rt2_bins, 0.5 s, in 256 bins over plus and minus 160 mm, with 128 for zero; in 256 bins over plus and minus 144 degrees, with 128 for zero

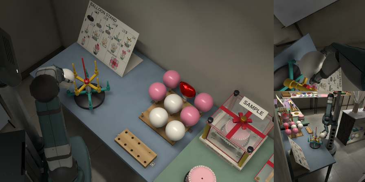R 64 581 229, 41 27 -87, -55 83 0, 92, tips 7 -7 123, 20 101 126, 2 99 126. Base. Camera 243 -533 1597, 11 57 -82, 98 -18 1

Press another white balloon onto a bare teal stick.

0 128 128 157 128 128 128 0 135 125 128 129 131 127 129 133 128 128 128 128
